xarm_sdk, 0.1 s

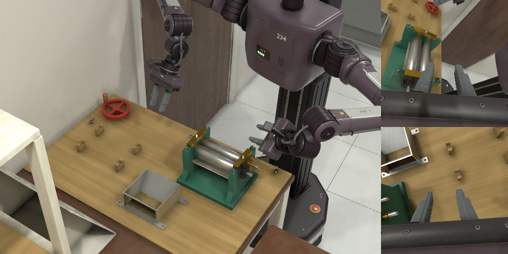R 490 -193 209, 49 6 -87, -2 -100 -7, 38. L 443 202 310, -16 -86 -48, -86 -12 50, 34. Base. Camera 1427 916 1432, -52 -52 -67, -71 70 0
right.set_servo_cartesian([489.8, -192.7, 208.7, -175.1, -29.3, -3.6])
right.set_gripper_position(296)
left.set_servo_cartesian([443.1, 202.4, 310.2, 133.8, -46.3, -45.2])
left.set_gripper_position(260)
base.move(0.0, 0.0, 0.0)

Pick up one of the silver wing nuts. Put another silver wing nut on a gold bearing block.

right.set_servo_cartesian([499.5, -243.5, 195.2, -177.7, -28.8, -5.3])
left.set_servo_cartesian([427.6, 197.6, 292.8, 135.9, -37.3, -43.8])
